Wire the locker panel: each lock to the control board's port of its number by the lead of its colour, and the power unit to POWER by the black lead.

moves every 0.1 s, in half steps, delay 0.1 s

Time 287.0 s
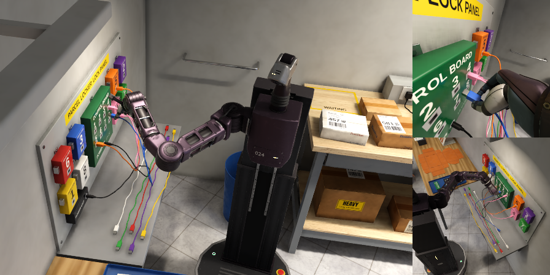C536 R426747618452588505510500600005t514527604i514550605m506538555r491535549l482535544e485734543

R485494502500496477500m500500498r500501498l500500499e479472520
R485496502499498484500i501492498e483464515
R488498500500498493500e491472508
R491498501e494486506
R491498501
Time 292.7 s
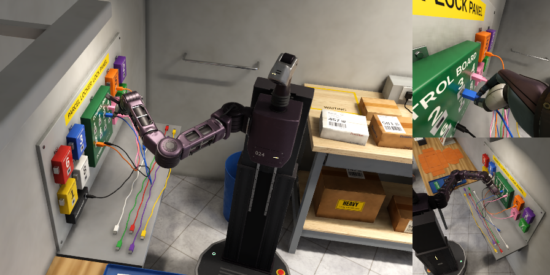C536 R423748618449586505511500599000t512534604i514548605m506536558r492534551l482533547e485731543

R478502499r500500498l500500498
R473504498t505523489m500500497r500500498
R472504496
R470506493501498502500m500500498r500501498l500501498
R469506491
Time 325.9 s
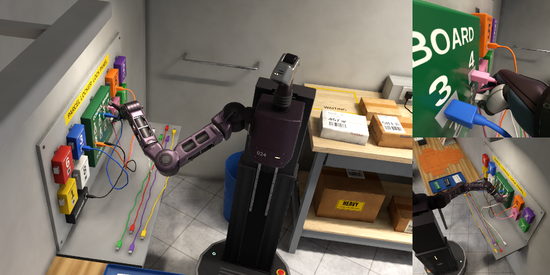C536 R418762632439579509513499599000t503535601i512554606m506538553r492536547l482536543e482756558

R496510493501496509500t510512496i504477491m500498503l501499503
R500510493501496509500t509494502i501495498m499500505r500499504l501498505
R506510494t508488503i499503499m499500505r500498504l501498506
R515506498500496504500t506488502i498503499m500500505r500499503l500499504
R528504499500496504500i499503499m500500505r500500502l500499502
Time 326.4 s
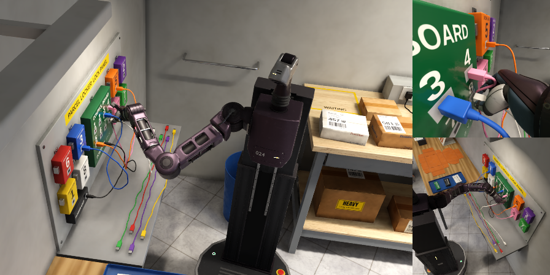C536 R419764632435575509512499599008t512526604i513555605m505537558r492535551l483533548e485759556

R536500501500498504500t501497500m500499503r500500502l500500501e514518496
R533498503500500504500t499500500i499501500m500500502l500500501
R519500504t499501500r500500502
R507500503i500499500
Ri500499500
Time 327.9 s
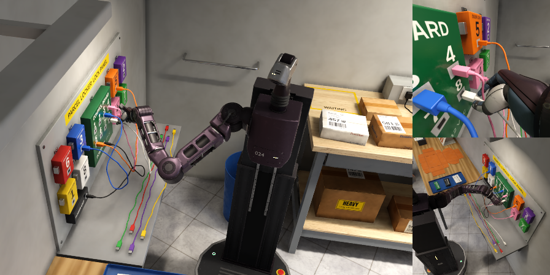C536 R425764633432573508511499599003t513528604i513552605m505536562r492534555l482533550e488762555

Rt500505500i500495500
Rt500505500i500495500
Rt500500499i500495500
Rt501506498i501495498
Rt502515494i503486494m500500498r500500498l500500498
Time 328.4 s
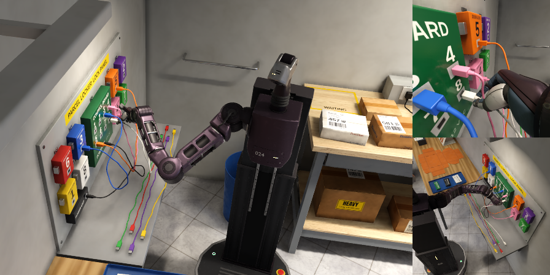C536 R425764633432573508511499599000t512530605i513547606m505536562r492534555l482533550e488762555

Rt503525489i504479489m500500497
Rt503526488i504476487r500500497l501500498
R497498499i504476487m500500497l501500498
R493498500t503522490i504479489r500500498
R487498498t504522489i504479488m500500497r500500498l500500498
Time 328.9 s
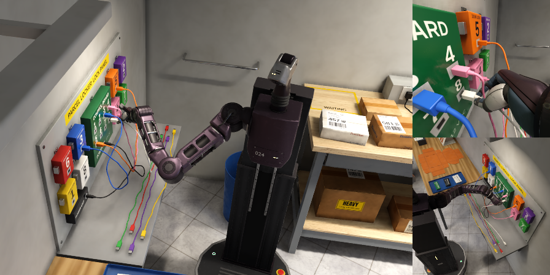C536 R425764633433573508511499599000t512538602i514543604m505537559r492534552l483533547e487761555

R483500499t505518491i504481490r500500498l500500498
R476504499m500500497r500500498
R472506496t507516492r499500498l500500498
R478504495i503485491m500500498r499501498l500501498
R479504492m500501499
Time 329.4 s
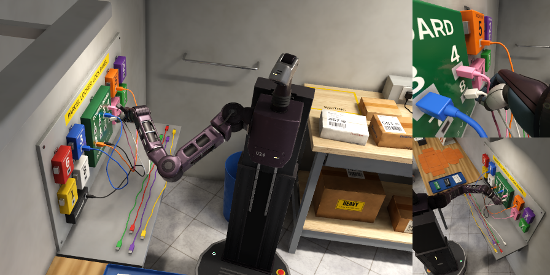C536 R423764633433573508512499599000t507541601i515538602m506537554r492534549l482533544e486761556

Rm500501499r500501499
Rr500501499l500501499
R493504497500500500500t508515493r500501499
Ri503486492r500501499
R492504498
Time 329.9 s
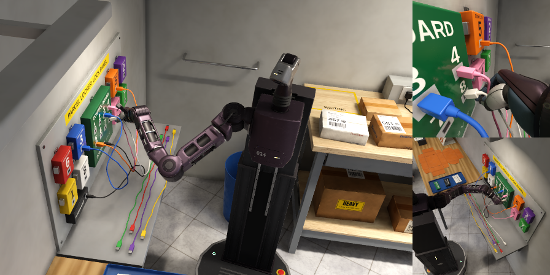C536 R423764633432573509512499599000t507544600i515537601m506538553r492535547l482535543e486761556

hold
Rr500501500
hold
R499500498500500500500
hold
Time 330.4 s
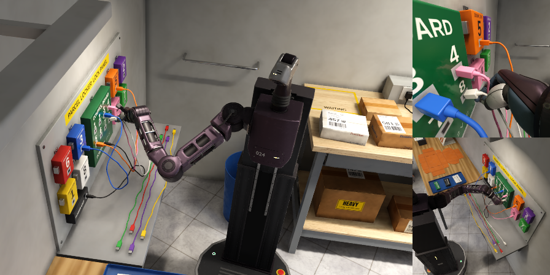C536 R423764633432573509513499599000t507545600i516536601m506538553r492536547l482535543e486761556

hold
hold
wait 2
R502500499500500500500
hold
hold
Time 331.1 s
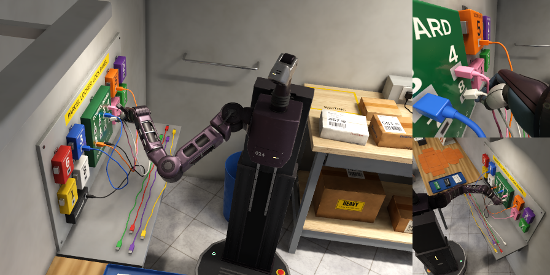C536 R423765634432573509513500599000t508545600i516535601m506538553r492536547l482535543e487761556

hold
R502498499
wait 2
R502498499
hold
R499498498t507509495i502491495
R492498495500498500500t506498500i500502500m500499504r500498502l500500501
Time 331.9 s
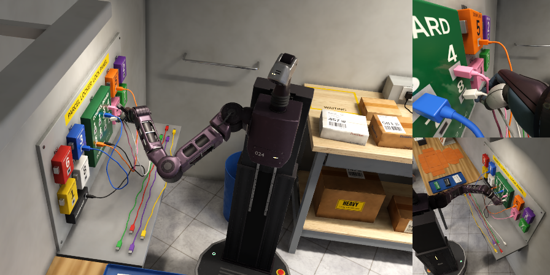C536 R423765634432573509513499599000t508544600i516535601m506538553r492536547l482535543e487761556

R490498495t505484504i498515504m500498508r500498506l501499504
Rt505478505i497521504m500499507r500498507l501498506
Ri497522504m499499508
Ri497520503m499500506r500500503l500499503
Ri499507501
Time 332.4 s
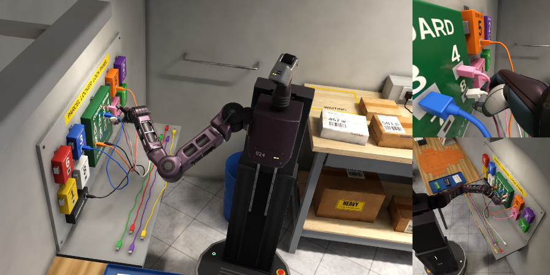C536 R423765633432573509512499599011t512524604i512559605m505536561r492534554l482533549e486761556

Ri500499500m500501504l500500501
Ri500496500m500501504
hold
R502500499i500498500m500501502
R504500500
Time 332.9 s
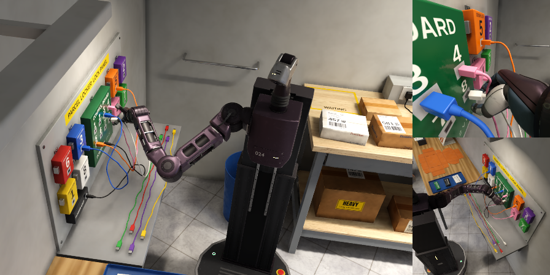C536 R422765633432573509512499599012t513522604i512558606m505536564r492534555l482533550e486761556

R507500500m500501501
R509500499500498500500
R513500499
R517498497500498500500m500501500
R518496498500498500500
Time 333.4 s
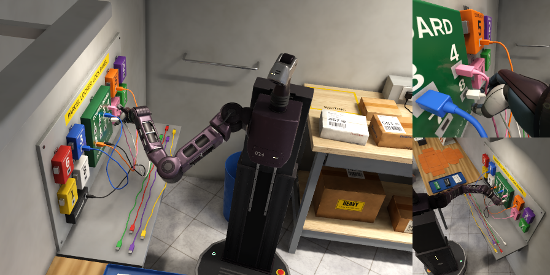C536 R424765633432573508511499599013t513522604i512557606m505537564r492534555l482533550e487761555

R513496499m500500499
R509498499499498498500m500499499
R506498499m500499499
R504498500500500500500
hold
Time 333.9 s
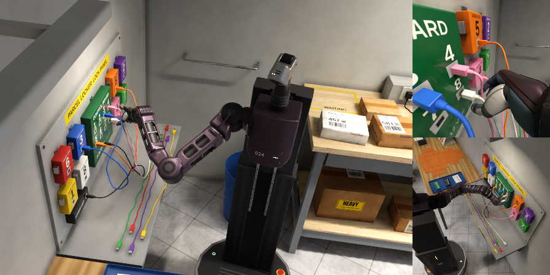C536 R426764632433574507510499600012t513522604i513557605m505537563r492534555l482533550e488761554

hold
R500494500t500502500i500497500
R499492503t501508498i502491498m500500498r500500499l500500499
R501492502t500504500i500494500m500500499r500499500l500500501
Rt500503500i500496500r500500501l500500501
Ri500498501m500500501r500500501
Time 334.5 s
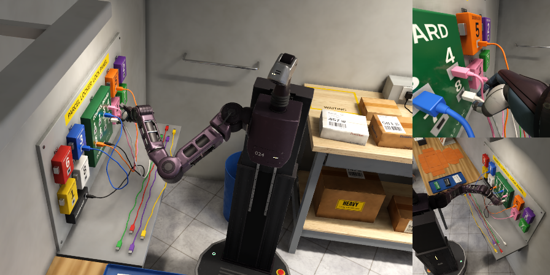C536 R426763633433574507510499599004t513527604i513550605m505536562r492534555l482533550e487761555

Rt500502500i501496500
Rt500503500i501495500
Ri501495500
Ri499500500
Rt500506498i501492497m500500499r500500499l500500499
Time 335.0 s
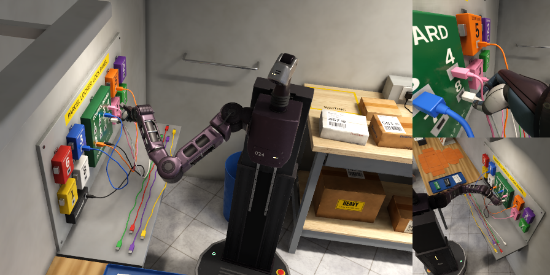C536 R426763633433574507510499599001t513528604i514547606m505536562r492534556l482533550e487761555

Rt501513496i502486494m500500497r500500497l500500498
R500500500t501513496i502486494l501500498
R497500499t501510497i502488496m500500497r500500498l501500498
R494502499m500500497r500500498l501500498
R488506500t502513496i503486494r500500498
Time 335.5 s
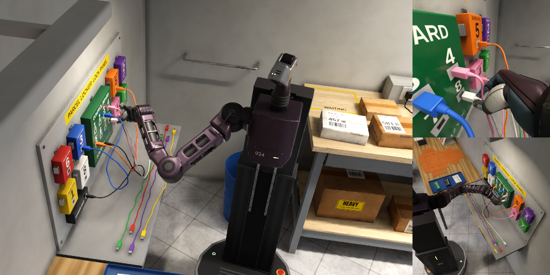C536 R426763633433574507510499599000t512530604i514545606m505537558r492534552l483533548e487761555

R481508500t502516494i503483492m500500497r500500498l500500498
R476506499t502518493i503480491r500500498l500500498
R469506496t502520491i502478489m500500497r500500498
R468508494t504522490i504476487r500500498l500500498
R473508491t504523490i505474486m500501498r500501498l500501498
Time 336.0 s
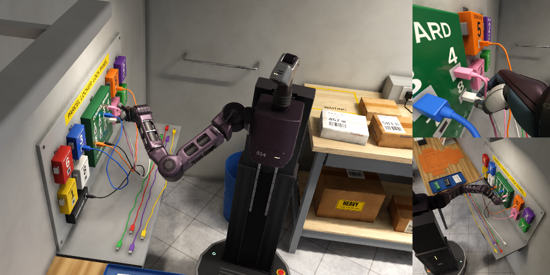C536 R424764633433574508511499599000t511531603i514545606m505537554r492534549l482533545e486760556

R473508491
R472508489m500501499
R471508487
Rr499501499l500501499
hold
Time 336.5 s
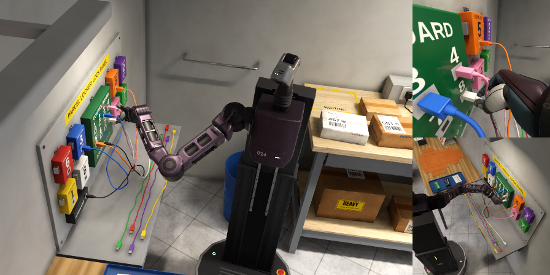C536 R424764633433574508512499599000t511533603i513546606m505538553r491535547l482535543e486760555

hold
R478506490t505519491i505476488l500500501
R486504492t503507497i502490495m500500502r500499503
R501494494t502493501i500506499m500497506r500499507l501499504
R518484496t501487501i499511499m500497507r500499506l501498506
R537468496t501486501i499512499m500500506
R553456498t500492501r500500502e499480484
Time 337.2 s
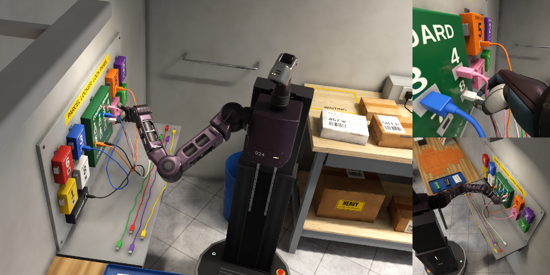C536 R425762632433574507510499599008t512525604i513554605m505535559r491534553l482533548e487759554

R557448497i500503500m500500502r500500502l500500501e495462477
R552448496i500499501m500500501l500500501e492448472
R542454495t500501500e491440475
R533460496e494444475
R527470497e497454483
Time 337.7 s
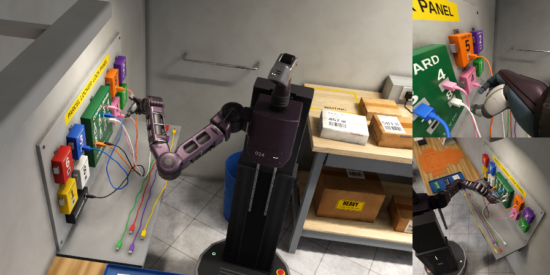C536 R437750631433573507510500600015t512520605i513559606m506536562r491534556l482533550e485747547

R521480499e498468489
hold
hold
hold
R502498499
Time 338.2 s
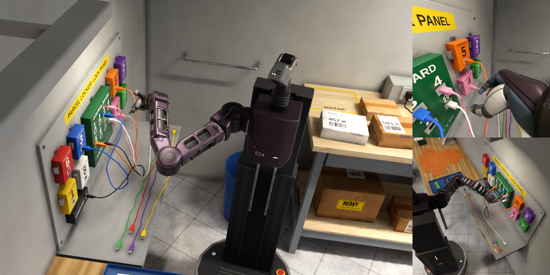C536 R440746631433573507510499600015t512520605i513559606m506536562r491534556l482533550e485743545

hold
R507502503499500498500t500504499i500495499
R514508508501498494500t501510498i501489498m500500499r500500498l500500499
R529516517502498487500t500501500i500499500m500500501r500499500l500501500
R546526528503496479500m500500501r500500501l500500501e487490510
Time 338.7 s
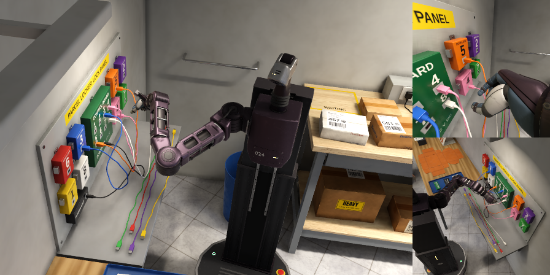C536 R443748633436576507509498600005t513526604i513552605m506536562r491534555l482533550e485743547

R558536537506496472500r500500501l500500501e484488517
R569546542508494467500e483504525
R570548548509492466500
R559546550510490468500
R545542550514486470500
